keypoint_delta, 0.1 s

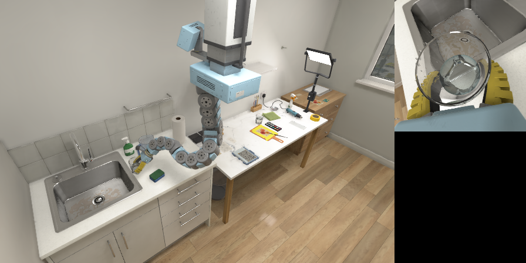R -428 1095 1118, -68 69 -24, -33 0 95, 70. Base. Camera 1361, 0 58 82, 100 0 0

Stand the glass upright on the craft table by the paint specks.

R500499500497500510503500491 B501436501
